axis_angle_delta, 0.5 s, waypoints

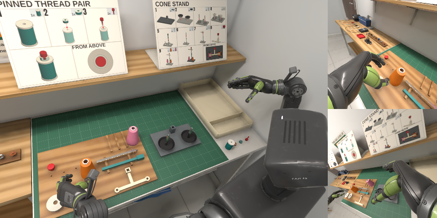R 356 -282 1184, 16 89 -42, 98 -18 0, 96, tips 15 -12 123, 21 106 124, 4 106 125, -13 107 122, -28 104 102. L 438 407 945, 59 -39 -70, -58 -82 -3, 43, tips 15 -18 124, 24 -76 126, 6 -76 125, -10 -40 66, -22 -39 60. Base. Camera 43 415 1681, 53 -48 -70, -56 -81 14

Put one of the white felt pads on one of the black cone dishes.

right position: 0.1 -0.1 0.0; thumb: 0.0 0.0 0.0; index: 0.0 0.0 0.0; middle: 0.0 0.0 0.0; ring: 0.0 0.0 0.0; little: 0.0 0.0 0.0
left position: -0.4 2.3 -7.1; rotation: 0.41 0.83 -0.37 12.1; gripper: 4.3; thumb: 0.0 0.0 0.0; little: 0.0 0.0 0.0
base: 0.0 0.0 0.0
